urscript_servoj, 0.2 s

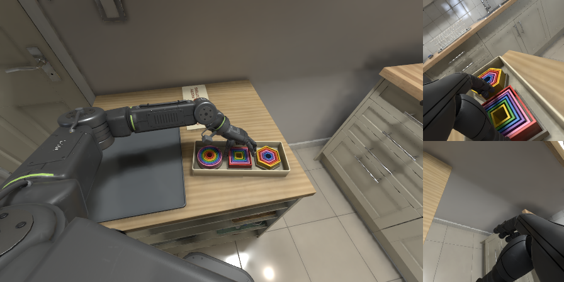R joints -6 124 23 118 -78 57 -136, 466 -294 321, 0 0 -100, 100 0 0, 81, tips 13 -10 103, 18 89 104, 3 90 105, -11 90 102, -24 88 86. L joints 66 42 -80 100 96 -47 -23, 478 41 45, -12 -17 -98, -30 94 -13, 81, tips 13 9 104, 20 -87 105, 5 -87 105, -8 -34 52, -18 -33 47. Torso joints 705. Base. Head 18 51. Camera 126 23 530, 60 20 -77, 32 -95 0
servoj([-0.1083, 2.1667, 0.3958, 2.0641, -1.3638, 0.9937, -2.3738]) # right
rq_move(0) # right
set_thumb([0.013, -0.010, 0.103]) # right
set_index([0.018, 0.089, 0.104]) # right
set_middle([0.003, 0.090, 0.105]) # right
set_ring([-0.011, 0.090, 0.102]) # right
set_little([-0.024, 0.088, 0.086]) # right
servoj([1.1499, 0.7371, -1.3960, 1.7509, 1.6814, -0.8203, -0.4032]) # left
rq_move(0) # left
set_thumb([0.013, 0.009, 0.104]) # left
set_index([0.020, -0.087, 0.105]) # left
set_middle([0.005, -0.087, 0.105]) # left
set_ring([-0.008, -0.034, 0.052]) # left
set_little([-0.018, -0.033, 0.047]) # left
set_torso([0.705])
set_base([0.000, 0.000, 0.0000])
set_head([0.3211, 0.8830])

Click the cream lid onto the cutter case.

servoj([1.1781, 0.7464, -1.3811, 1.7753, 1.6890, -0.8465, -0.3735]) # left
set_thumb([0.013, 0.008, 0.104]) # left
set_middle([0.005, -0.088, 0.105]) # left
set_ring([-0.008, -0.034, 0.054]) # left
set_little([-0.017, -0.033, 0.048]) # left
set_base([0.000, 0.000, -0.0001])
